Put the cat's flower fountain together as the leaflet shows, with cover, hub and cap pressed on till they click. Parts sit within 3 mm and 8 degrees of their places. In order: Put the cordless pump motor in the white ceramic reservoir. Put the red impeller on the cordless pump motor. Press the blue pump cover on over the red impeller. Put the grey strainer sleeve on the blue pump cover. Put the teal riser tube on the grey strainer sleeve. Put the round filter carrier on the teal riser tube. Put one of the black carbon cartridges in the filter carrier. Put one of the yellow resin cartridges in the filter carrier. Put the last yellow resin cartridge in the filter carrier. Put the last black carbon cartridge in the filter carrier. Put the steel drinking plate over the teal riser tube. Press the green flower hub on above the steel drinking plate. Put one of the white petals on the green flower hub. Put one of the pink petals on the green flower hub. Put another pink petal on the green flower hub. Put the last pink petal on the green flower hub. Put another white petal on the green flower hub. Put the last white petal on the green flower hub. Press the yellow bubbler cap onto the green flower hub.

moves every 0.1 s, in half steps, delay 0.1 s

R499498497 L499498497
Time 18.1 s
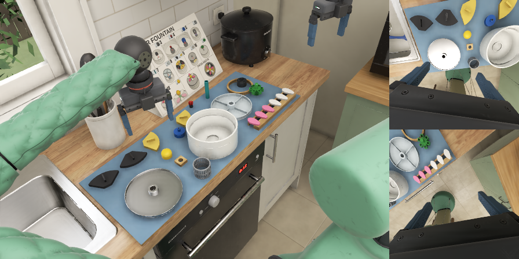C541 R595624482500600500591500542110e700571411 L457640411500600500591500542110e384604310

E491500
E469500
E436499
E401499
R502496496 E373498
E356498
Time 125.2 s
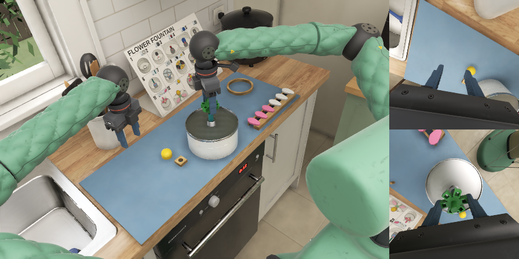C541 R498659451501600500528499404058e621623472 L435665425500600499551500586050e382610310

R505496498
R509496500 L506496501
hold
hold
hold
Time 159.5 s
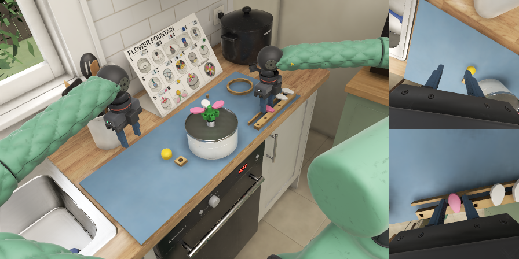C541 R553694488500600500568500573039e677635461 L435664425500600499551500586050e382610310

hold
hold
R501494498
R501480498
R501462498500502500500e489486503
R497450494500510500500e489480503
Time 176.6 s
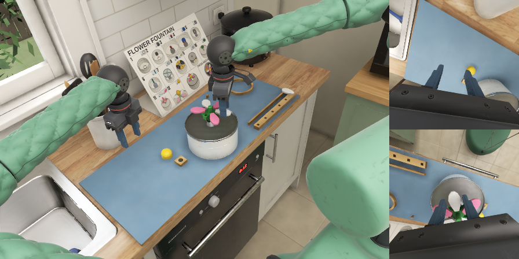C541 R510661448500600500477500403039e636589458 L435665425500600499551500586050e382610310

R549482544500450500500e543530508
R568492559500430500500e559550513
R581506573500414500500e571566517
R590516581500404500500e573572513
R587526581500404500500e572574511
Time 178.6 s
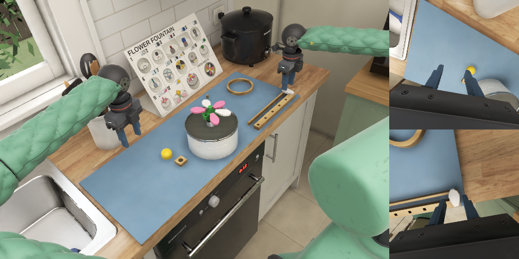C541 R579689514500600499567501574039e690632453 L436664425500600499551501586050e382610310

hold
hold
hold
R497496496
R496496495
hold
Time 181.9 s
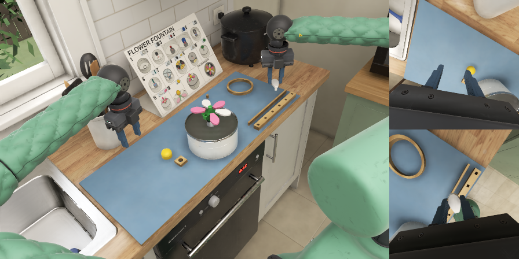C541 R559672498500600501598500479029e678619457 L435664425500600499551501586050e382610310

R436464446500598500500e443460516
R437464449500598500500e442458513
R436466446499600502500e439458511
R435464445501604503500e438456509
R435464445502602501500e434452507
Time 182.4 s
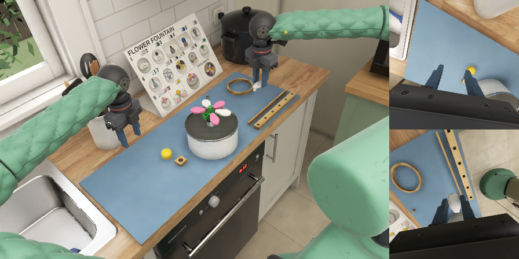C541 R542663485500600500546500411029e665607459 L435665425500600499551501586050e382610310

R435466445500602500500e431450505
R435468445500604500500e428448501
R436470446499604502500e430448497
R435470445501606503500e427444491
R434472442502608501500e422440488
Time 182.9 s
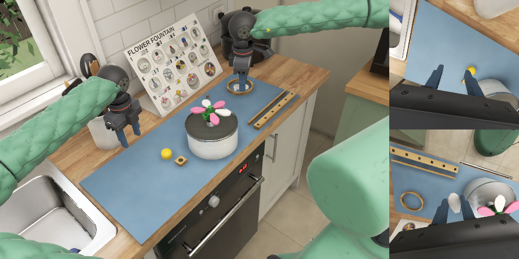C541 R526656472501600500466500406029e652595458 L435665425500600499551500586050e382610310

R434474442500608500500e419442484
R433476444499608502500e419440480
R433482444501608503500e418440475
R433486444502608501500e414438470
R436490446500604500500e413442467
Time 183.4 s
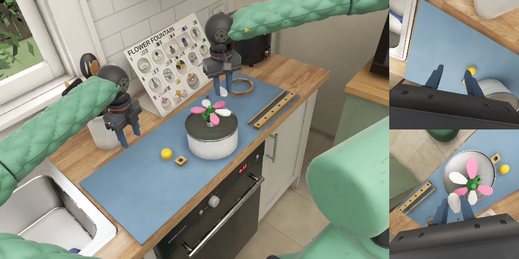C541 R508651458500600500403500474029e634578452 L435665425500600499551500586050e382610310

R442496449499596502500e417450467
R449506455501586503500
R455516461501576503500
R465528469500560500500
R474536476500544500500
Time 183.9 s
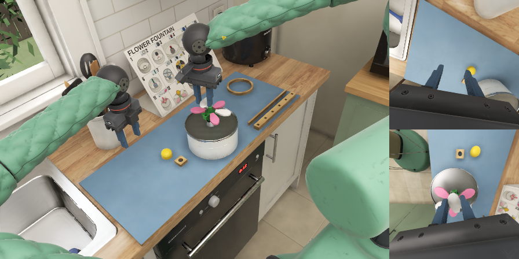C541 R493652446500600501415500553029e616563442 L435665425500600499551500586050e382610310

R487530486499526502500
R497514494499512502500
R504500497
hold
hold
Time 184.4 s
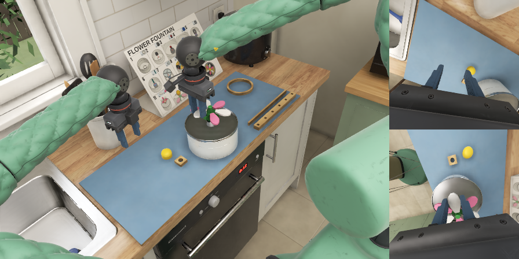C541 R489658442500600500429500570029e610562440 L435665425500600499551500586050e382610310

hold
hold
R504498500
hold
hold
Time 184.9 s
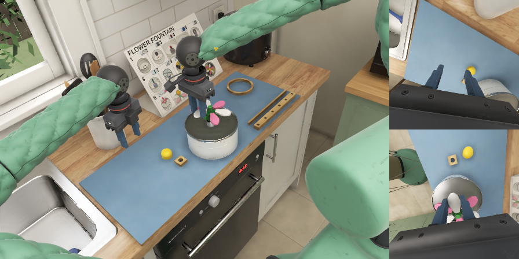C541 R489658442500600500429500570029e610562440 L435665425500600499551500586050e382610310

hold
R503498499
R503502499
R503506499499502502500
R504506497
R504504497
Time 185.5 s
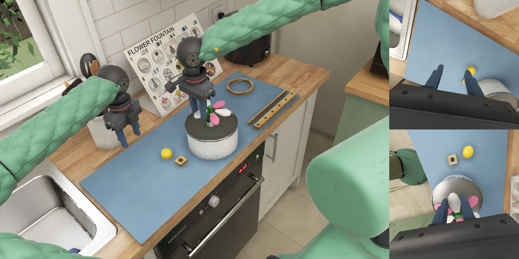C541 R489659442500600500429500571029e610562440 L435665425500600499551500586050e382610310

hold
R503498499
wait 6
R504498497
R504500497
R504502500
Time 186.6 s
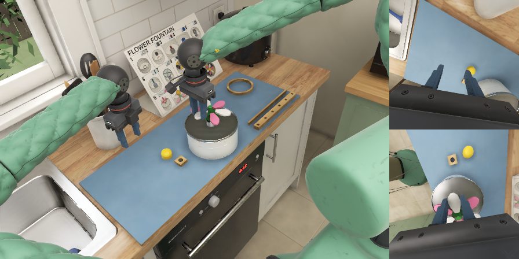C541 R490660442500600500429500571029e610562441 L435665425500600499551500586050e382610310

R503506499
R503514499
R504518497
R504512497
hold
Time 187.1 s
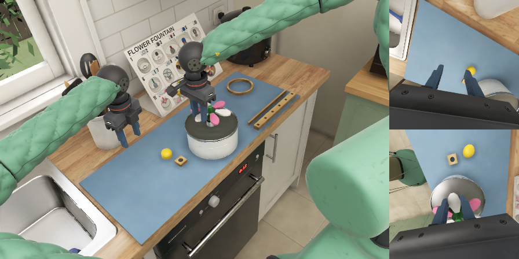C541 R490663442500600500429500571029e609563441 L435665425500600499551500586050e382610310

R503500499
hold
R503500499500500500510
hold
hold
hold
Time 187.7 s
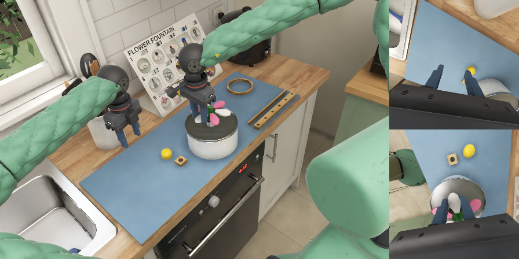C541 R490663442500600500429500571038e609563441 L435665425500600499551500586050e382610310

R504494497 L504498500
R504482497 L512510502
R507468499 L525526509
R519458506 L538538519
R539456517 L552542527e512504557
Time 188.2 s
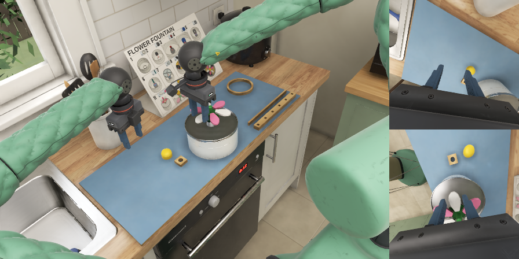C541 R490661442500600500429500571039e610563441 L437667426500600499551500586050e382611312

R567462531e556498499 L560546532e515502563
R592472540e576504504 L564548534e516506569
R610484546e592514508 L562548533e516510569
R615498549501500498500e594526512 L555546529503500499500e516512562
R619510553 L543542522
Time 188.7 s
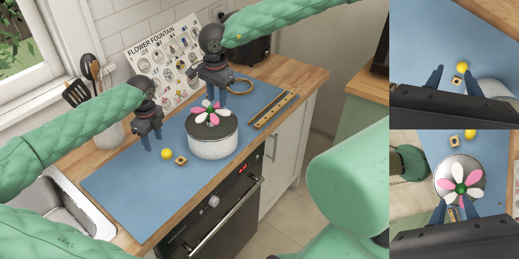C541 R507653451499600500429500571039e629562440 L451680434500600499551501586050e385611327

R616516551 L527532513
R616520551 L515518506
R618522551
R614524550e603578521
R600524543e595604535
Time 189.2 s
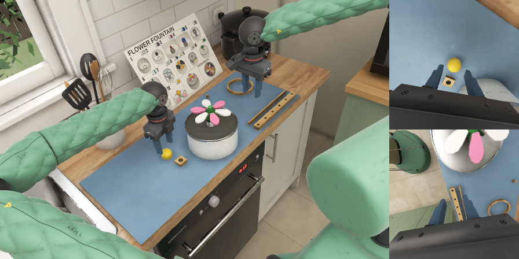C541 R537658465500600500429500571039e658571440 L457688437500600500551500586050e387613333

R579524535e571590529
R553518523e539550513 L500500500
R525508509e510520506
hold
hold
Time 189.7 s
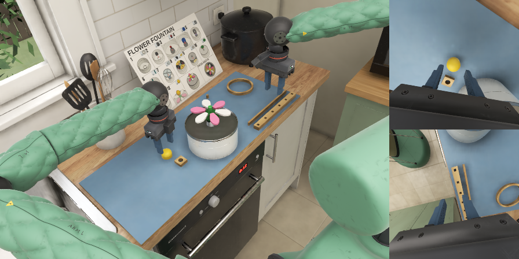C541 R555663473500600500429500571039e677587443 L458688438500600500551500586050e387613333

hold
hold
hold
R499498497
hold
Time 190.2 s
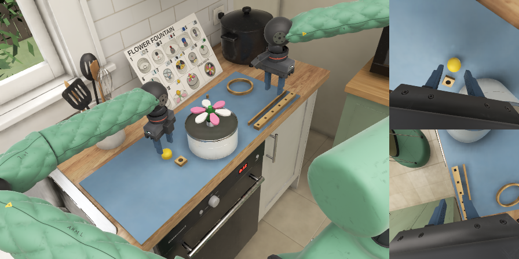C541 R555663473500600500429500571039e676587443 L457688438500600500551500586050e387613333

hold
hold
L499518497
L499538497
L499548497
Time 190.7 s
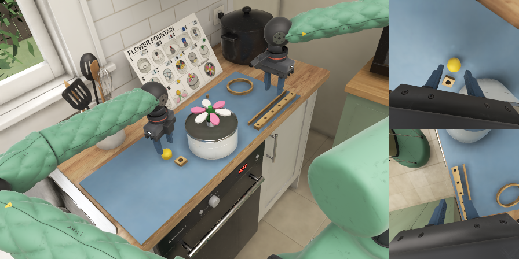C541 R554663473500600500429500571039e676587444 L457689437500600500551500586050e387613334

L500542500500500500500e501518519
L501524498
hold
hold
hold
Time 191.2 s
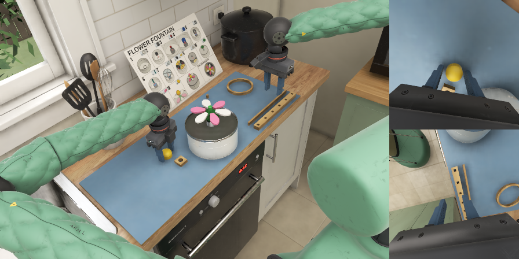C541 R554663473500600500429500571039e676587444 L457698437500600500551500586050e386616335

hold
hold
L498500499
hold
hold
hold
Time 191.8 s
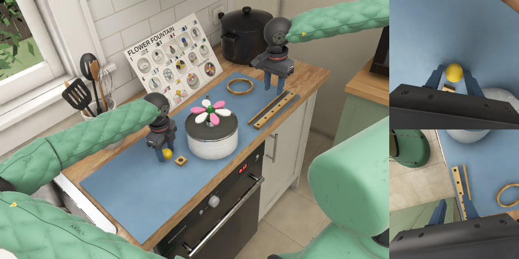C541 R554663473500600500429500571039e676587444 L457698438500600500551500586050e386617335

L499496497500500500460
L499496497500500500460
L501498498500500500460
L501498498500500500460
L501498498500500500490
L499498497500500500490
L499484497500500500490
L501458498
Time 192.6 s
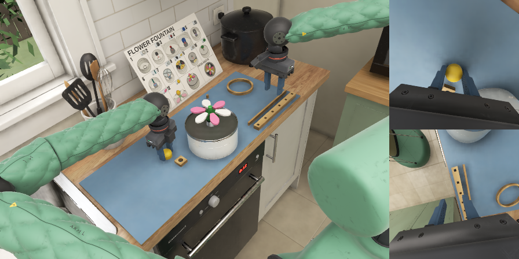C541 R554663473500600500429500571039e676587444 L457698437500600500551500586036e386617335

L504426500
L513400501e515462506
L528388507e523450515
L551382515e537444537
L574384523e544444552
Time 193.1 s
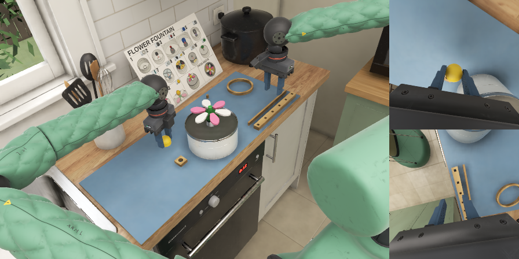C541 R554663472500600500429500571039e676587444 L459679438501600500551500586036e389609334

L590392528e553444564
L598412530e558450572
L598440530e559462575
L594462528
L587480526
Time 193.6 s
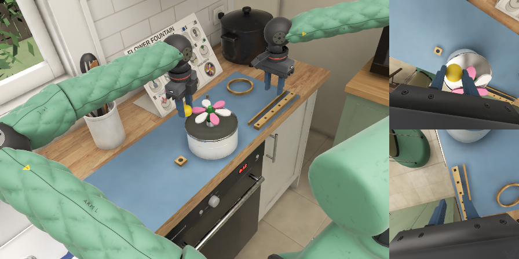C541 R555663473500600500429500571039e676587444 L481656446500600499551500586036e401594348

L567494519
L549502511
L529502505e521500528
hold
hold
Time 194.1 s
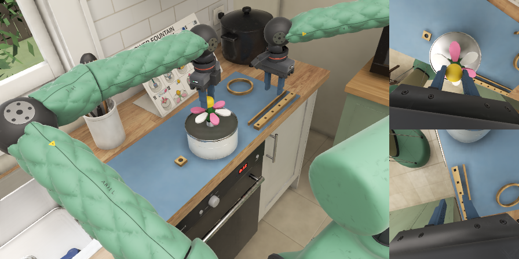C541 R554663473500600500429500571039e676587444 L497654451500600499551500586036e411591359

hold
hold
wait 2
L497498496
hold
hold
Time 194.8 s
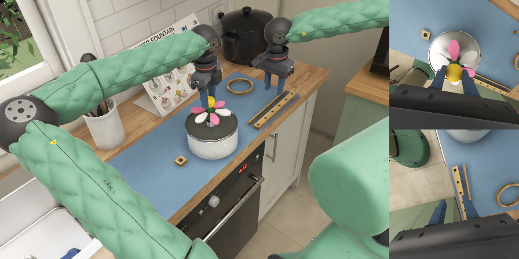C541 R555663473500600500429500571039e676587444 L498654451500600500551500586036e411590359

hold
L501508498
L503520499
L503526499
L499526497
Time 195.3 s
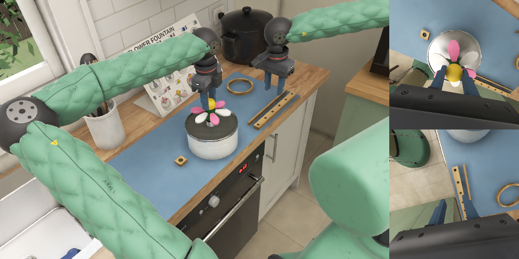C541 R555663473500600500429500571039e676587444 L498657451500600500551500586036e411591360

L497526496
L497524496
L500516496
hold
L499510497499496502500
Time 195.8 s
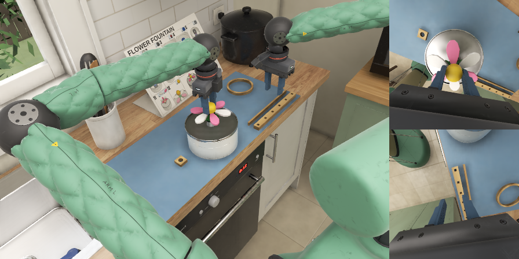C541 R555663472500600500429500571039e676587444 L498660451500600500551499586036e410594361

L497504498500494500500
hold
L497504496500498500500
hold
hold
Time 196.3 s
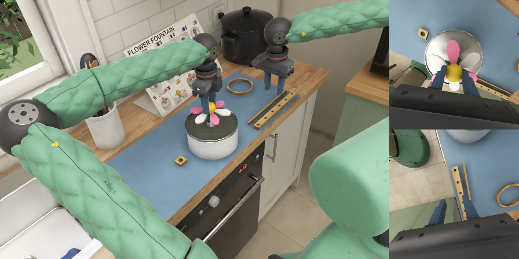C541 R555663473500600500429500571039e676587444 L498660451500600500549500587036e410593360

L500512496
L499518497
L499520497
hold
L497510496e504504509
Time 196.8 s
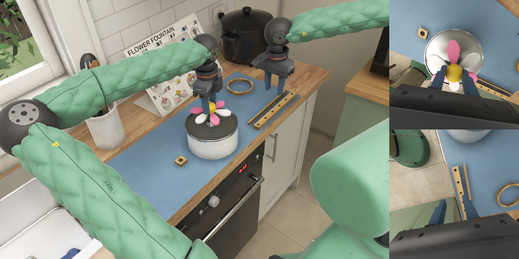C541 R555663472500600500429500571039e676587444 L498661451500600501549499587037e410594361

L497502496
L497500496
hold
hold
hold
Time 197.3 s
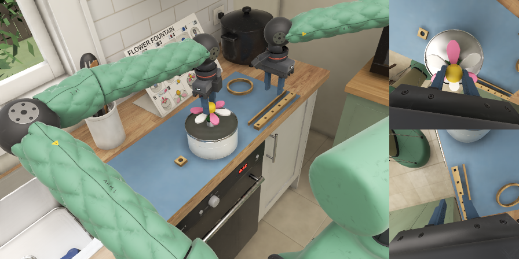C541 R555663473500600500429500571039e676587444 L498661451501600500549500587036e410593360

L500500496499500502514
hold
hold
hold
L500492496
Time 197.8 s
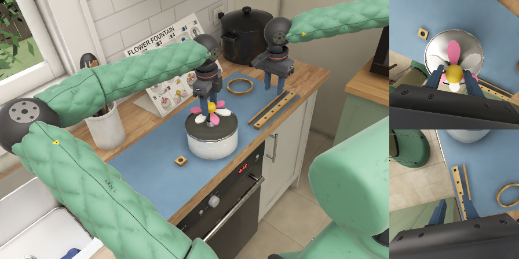C541 R555663473500600500429500571039e676587444 L498661451500600499549500587050e411593361

L499470497
L496442495
L484420484
L468410468e488476461
L442422444e467484436
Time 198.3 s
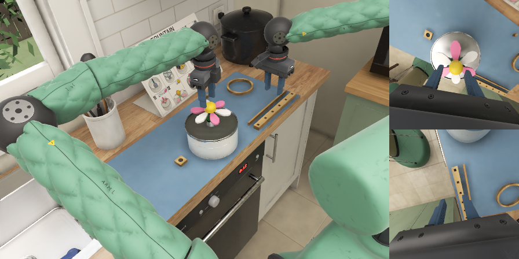C541 R555663473500600500429500571039e676587444 L496649450500600500549500587050e411590358

L423446429e451502420
L412470420e442520415
L415484422500500500500e444524416
L435496440e459522438
L456500459
